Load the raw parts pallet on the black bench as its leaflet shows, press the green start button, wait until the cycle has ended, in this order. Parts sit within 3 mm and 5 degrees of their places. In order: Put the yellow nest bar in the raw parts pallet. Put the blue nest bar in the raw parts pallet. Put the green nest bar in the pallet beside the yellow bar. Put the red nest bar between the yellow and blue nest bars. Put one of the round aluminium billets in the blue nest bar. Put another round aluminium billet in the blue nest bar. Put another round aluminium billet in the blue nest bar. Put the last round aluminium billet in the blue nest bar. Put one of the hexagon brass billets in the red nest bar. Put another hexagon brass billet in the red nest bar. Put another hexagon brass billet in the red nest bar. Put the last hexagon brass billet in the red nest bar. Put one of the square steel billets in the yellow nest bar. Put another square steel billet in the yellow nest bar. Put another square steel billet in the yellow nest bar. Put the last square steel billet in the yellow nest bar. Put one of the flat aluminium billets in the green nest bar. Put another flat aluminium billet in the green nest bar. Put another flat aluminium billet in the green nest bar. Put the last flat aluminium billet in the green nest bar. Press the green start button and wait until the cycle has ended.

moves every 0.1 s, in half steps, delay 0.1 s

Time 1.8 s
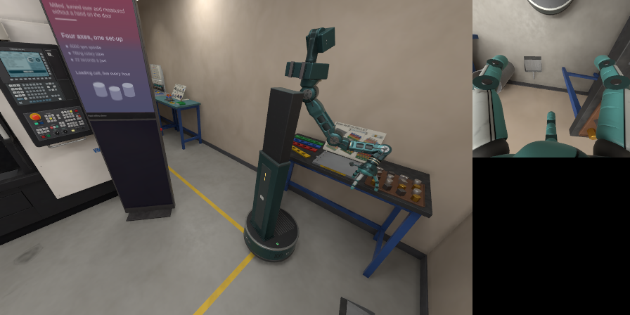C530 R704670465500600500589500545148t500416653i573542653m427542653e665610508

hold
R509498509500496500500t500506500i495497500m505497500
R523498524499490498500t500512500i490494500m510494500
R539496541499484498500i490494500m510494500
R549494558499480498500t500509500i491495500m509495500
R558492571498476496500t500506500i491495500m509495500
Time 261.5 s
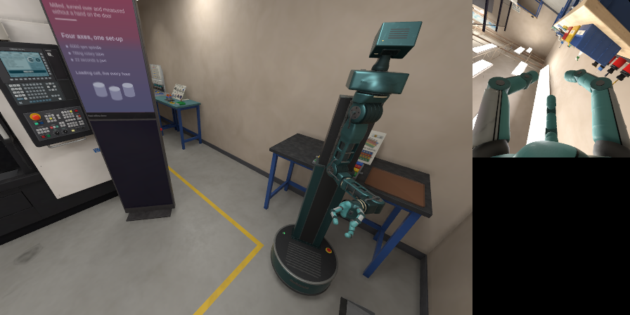C530 R607642361432500427573500432051t500466653i529517653m471517653e650637455

B500500415
B500500416
B500500418
B500500422
B500500426
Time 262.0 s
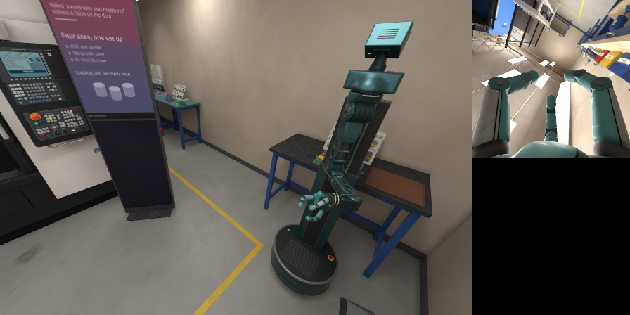C530 R577642382413500451549500413051t500466653i529517653m471517653e647637459

B500500430
B500500436
B500500442
B500500448
B500500454
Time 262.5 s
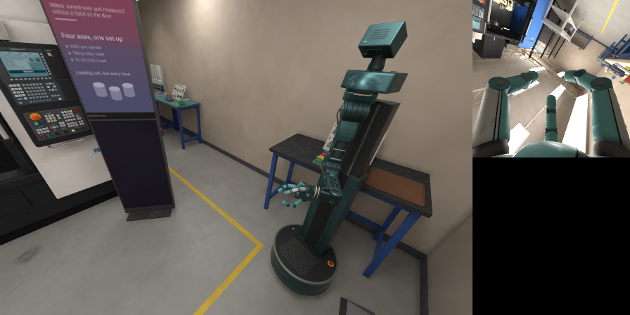C530 R559642404404500473527500404051t500466653i529517653m471517653e645637462

B500500463
R501500497 B500500471
B500500478
B500500486
R502498499500498500500
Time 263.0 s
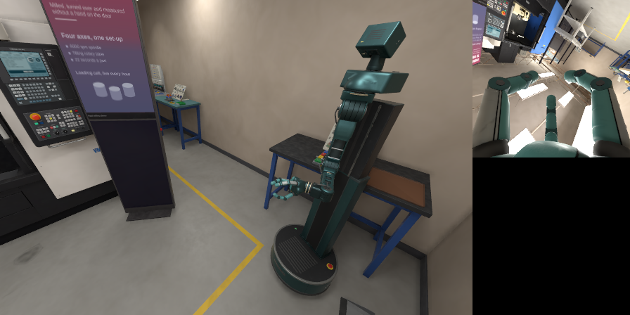C530 R552642416401500485515500401051t500466653i529517653m471517653e644637464

B503500498
R500500500 B508500498
B514500496
B519500494
B525500492
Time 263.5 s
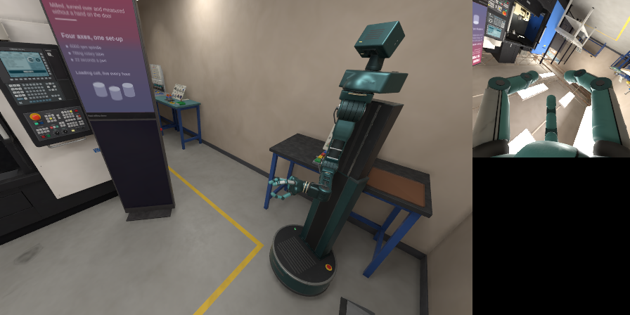C530 R548641415401500485515500401051t500466653i529517653m471517653e641637464

B531500490
B536500488
B541499486
B546499485
B550499485
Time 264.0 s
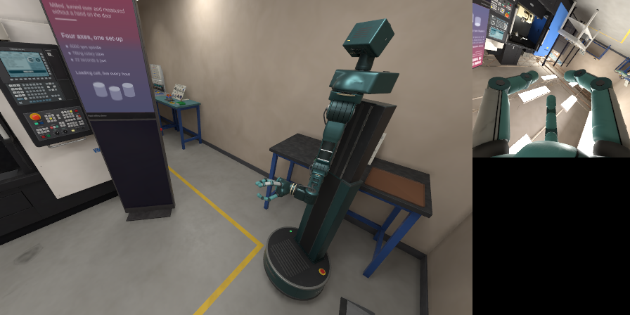C530 R529642413401500490510500401051t500466653i529517653m471517653e626637457

B554499484
B558499482
B563499481
B566499479
B568499478
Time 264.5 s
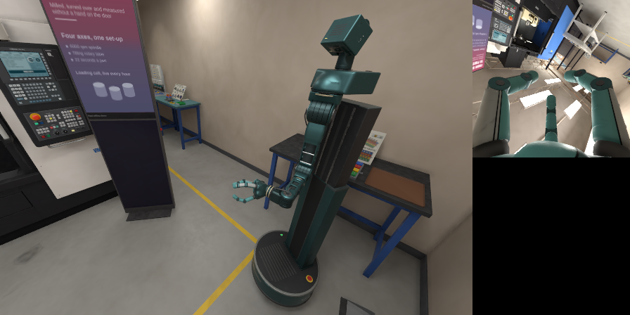C530 R498642409400500496504500400051t500466653i529517653m471517653e598637448

B570498477
B572498476
B574498477
B576498478
B576498477
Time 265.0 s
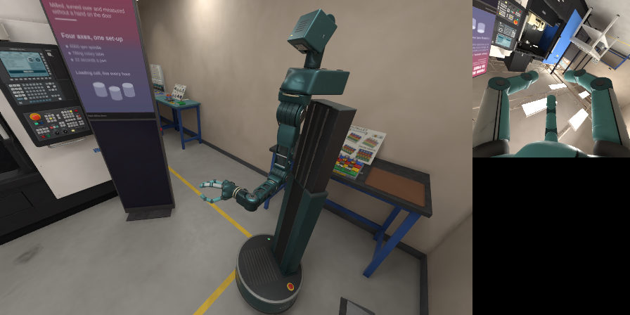C530 R458642408400500505495500400051t500466653i529517653m471517653e562637438

B576498477
B576498477
B576498477
B574498477
B572498477
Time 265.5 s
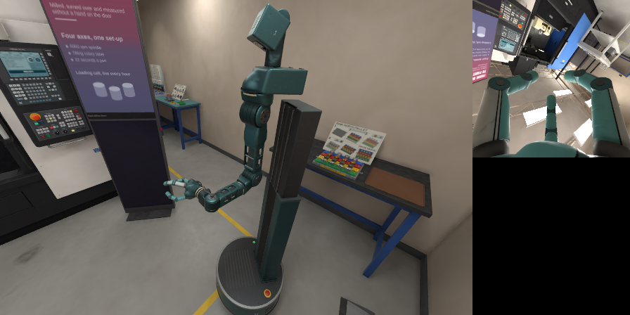C530 R416642411401500514486500401051t500466653i529517653m471517653e522637431

B571499478
B568499479
B566499479
B563499479
B559499481
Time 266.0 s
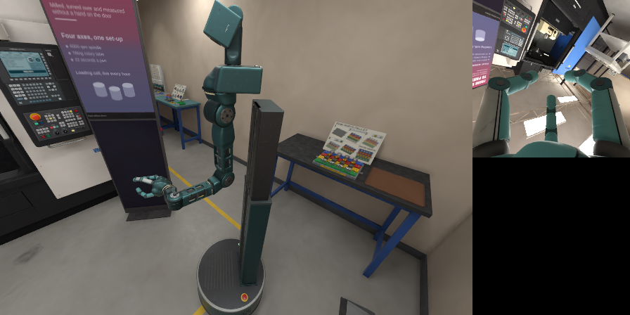C530 R375642417403500522478500403051t500466653i529517653m471517653e479637428

B555499482
B551499484
B546499486
B541499487
B537499489
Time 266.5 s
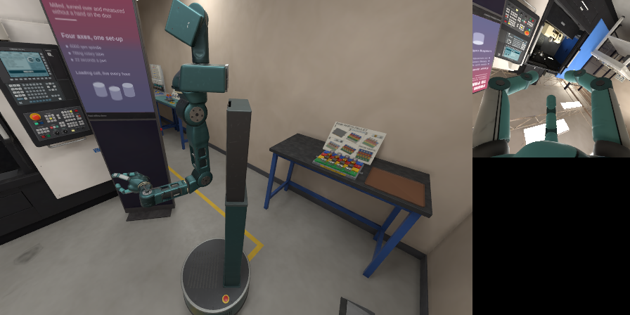C530 R348642423404500528472500404051t500466653i529517653m471517653e453637428

B532499491
B526500493
B520500495
B514500495
B509500496
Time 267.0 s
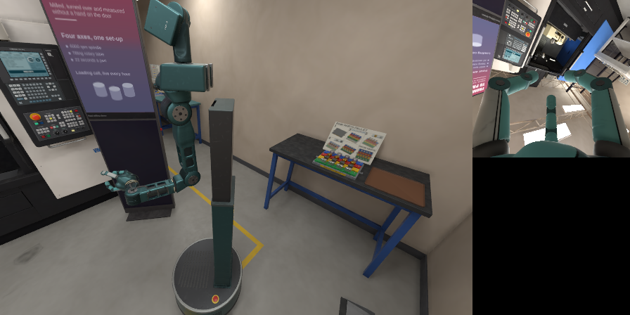C530 R336642426405500530470500405051t500466653i529517653m471517653e442637428

hold
B504500497
B508500495
B514500494
B520500494
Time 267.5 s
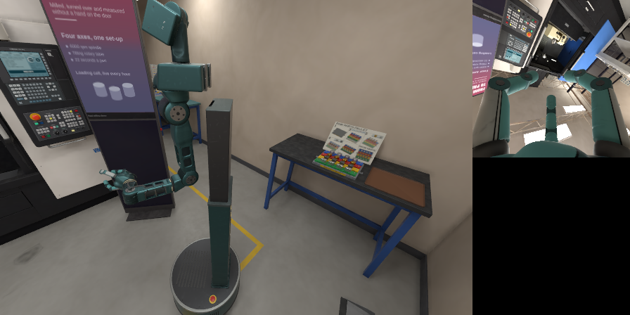C530 R333641428405499532468500405051t500466653i529517653m471517653e436637429

B526500492
B531499491
B536499489
B542499489
B547499487
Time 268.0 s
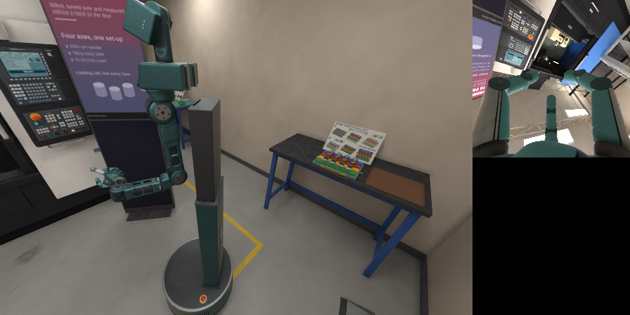C530 R317642433406500535465500406051t500466653i529517653m471517653e424637430

B551499485
B555499483
B559499482
B563499480
B566499479
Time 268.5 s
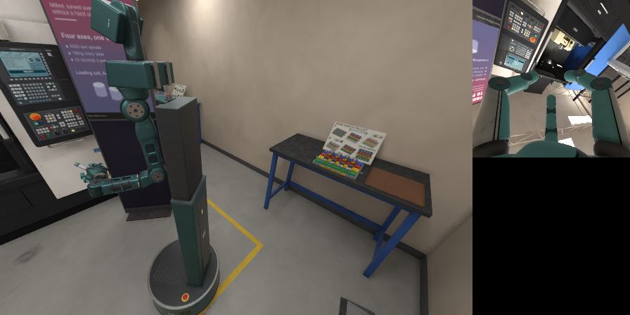C530 R286642445409500542458500409051t500466653i529517653m471517653e390637434

B568499478
B571498477
B573498476
B574498477
B575498477
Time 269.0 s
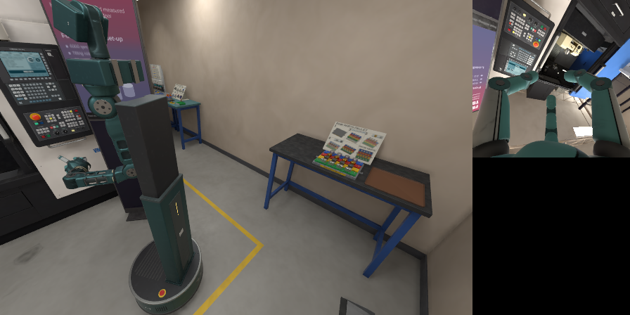C530 R254642460413500548452500413051t500466653i529517653m471517653e361637441

B576498476
B575498477
B576498476
B575498476
B574498477
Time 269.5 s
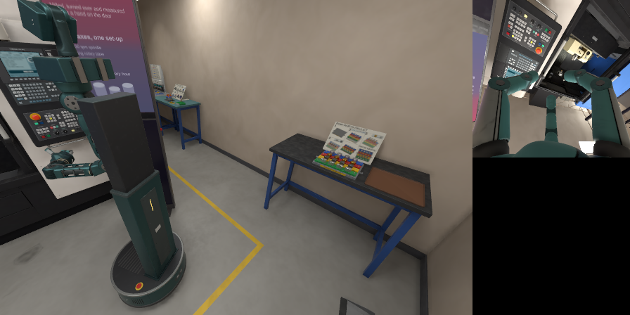C530 R218642481417500556444500417051t500466653i529517653m471517653e323637452

B572499478
B570499479
B567499478
B565499478
B562499480
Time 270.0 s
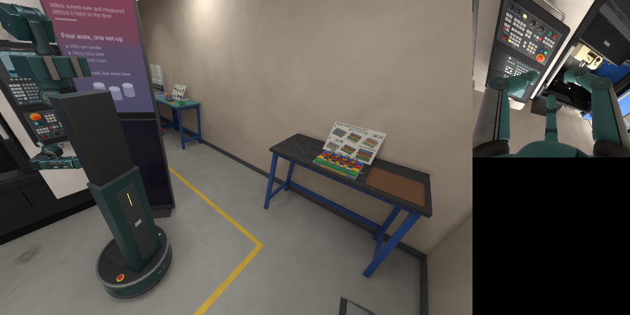C530 R186642503422500563437500422051t500466653i529517653m471517653e288637466

B557499482
B553499483
B549499484
B545499486
B540499488
